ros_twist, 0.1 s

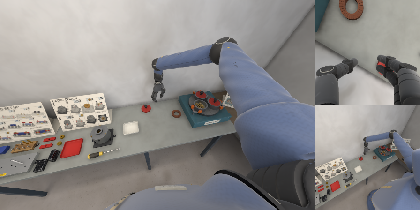R 898 -193 141, 0 0 -100, -50 86 0, 51, tips 0 -38 177, 15 36 178, -15 36 178. Base. Head -12 46. Camera 138 -23 859, 68 -14 -72, -21 -98 0

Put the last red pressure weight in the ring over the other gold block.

twist: {linear: {x: 0.020, y: 0.224, z: -0.081}, angular: {x: -0.02, y: 0.03, z: 0.16}}
gripper: {position: 0.051}
thumb: {thumb_x: 0.000, thumb_y: 0.000, thumb_z: 0.000}
index: {index_x: 0.000, index_y: 0.000, index_z: 0.000}
middle: {middle_x: 0.000, middle_y: 0.000, middle_z: 0.000}
cmd_vel: {linear: {x: 0.000, y: 0.000}, angular: {z: 0.00}}
head: {pan: 0.00, tilt: 0.00}
